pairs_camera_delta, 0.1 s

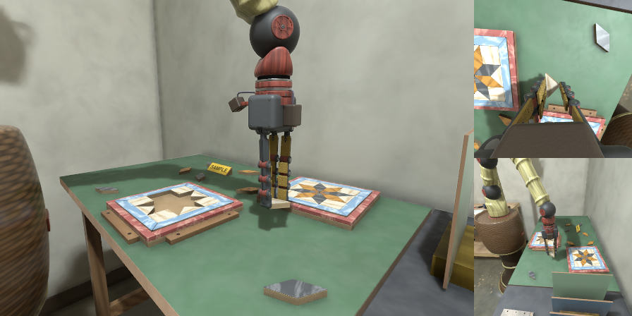R 65 66 467, 1 98 20, -58 17 -80, 30. Camera 1059, 0 -98 -20

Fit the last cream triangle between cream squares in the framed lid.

position x=-54 y=-6 z=+32 rotation rx=+0.1 ry=-16.3 rz=-2.8 grip=-3
